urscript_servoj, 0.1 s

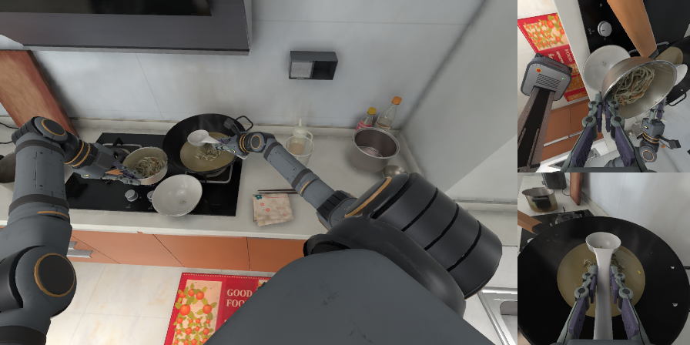R joints 12 27 77 61 -35 137, 670 -350 974, 85 23 -48, 29 -95 5, 20. L joints 65 -16 29 18 -93 -129, 640 -37 1055, -9 -40 -91, 60 -75 28, 2. Torso joints 843. Camera 112 -53 1570, 46 -42 -79, -67 -74 0
servoj([0.2080, 0.4776, 1.3353, 1.0599, -0.6105, 2.3869]) # right
rq_move(208) # right
servoj([1.1282, -0.2728, 0.5092, 0.3110, -1.6318, -2.2516]) # left
rq_move(249) # left
set_torso([0.843])

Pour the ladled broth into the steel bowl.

servoj([0.2458, 0.4744, 1.3664, 0.9334, -0.7059, 2.5048]) # right
rq_move(255) # right
servoj([1.1250, -0.2713, 0.5157, 0.3140, -1.6324, -2.2534]) # left
rq_move(255) # left
